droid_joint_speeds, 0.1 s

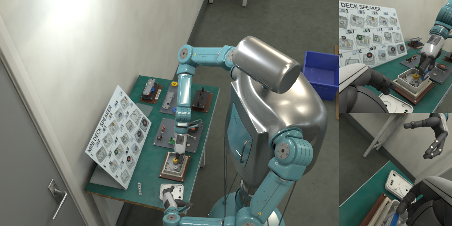R joints 53 56 -100 114 36 -27 20, 324 -157 866, 0 1 -100, 50 87 1, 22, tips 17 21 107, 17 71 108, 7 44 65. L joints 35 22 -38 67 93 -80 -28, 390 78 927, -64 -38 -67, -51 86 0, 96, tips 15 12 123, 21 -106 124, 4 -106 125. Torso joints 427. Base. Camera 556 856 2367, -12 -65 -75, -97 25 -6

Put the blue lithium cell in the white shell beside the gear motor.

[0.00, -0.06, -0.05, -0.14, 0.13, 0.10, -0.04, 0.93, 0.000, 0.000, 0.000, 0.000, 0.000, 0.000, 0.000, 0.000, 0.000, 0.00, 0.00, 0.00, 0.01, 0.00, 0.00, 0.00, 0.00, 0.000, 0.000, 0.000, 0.000, 0.000, 0.000, 0.000, 0.000, 0.000, 0.000, 0.000, 0.000, 0.00]
